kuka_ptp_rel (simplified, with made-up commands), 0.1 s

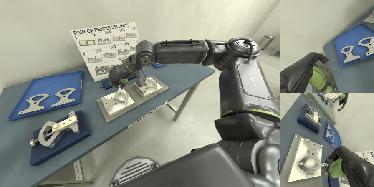R joints 106 42 -97 114 89 -46 -4, 461 -39 80, 29 1 -96, 24 97 8, 4, tips 15 33 125, 16 58 126, 7 45 64, -10 42 57, -22 41 52. L joints 109 86 -75 103 80 -91 30, 420 481 181, 1 -1 -100, -96 -26 0, 80, tips 15 1 124, 24 -95 125, 7 -94 125, -10 -40 66, -22 -39 60. Torso joints 290. Base. Camera 96 -25 408, 64 -22 -74, -33 -94 0

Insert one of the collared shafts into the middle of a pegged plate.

R: PTP_REL {A1 0.18, A2 -1.03, A3 0.25, A4 2.10, A5 -2.62, A6 -0.49, A7 4.32}
R: GRIP(0.0)
L: PTP_REL {A1 0.03, A2 -0.03, A3 0.02, A4 0.00, A5 0.00, A6 -0.05, A7 0.01}
